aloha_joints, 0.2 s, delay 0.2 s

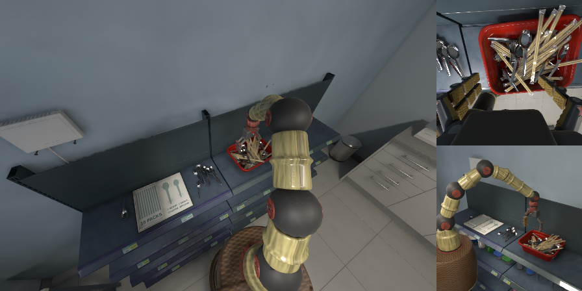R joints 14 26 23 81 0 50 -29, 655 -150 198, 0 0 -100, 27 -96 0, 132. Torso joints 447. Base. Camera 57 174 957, 65 -13 -75, -20 -98 0
[0.238, 0.458, 0.395, 1.422, -0.002, 0.866, -0.514, 1.00, 0.447, 0.000, 0.000, 0.000]

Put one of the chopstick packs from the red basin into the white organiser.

[0.242, 0.462, 0.387, 1.404, -0.012, 0.853, -0.512, 0.70, 0.447, 0.000, 0.000, 0.000]
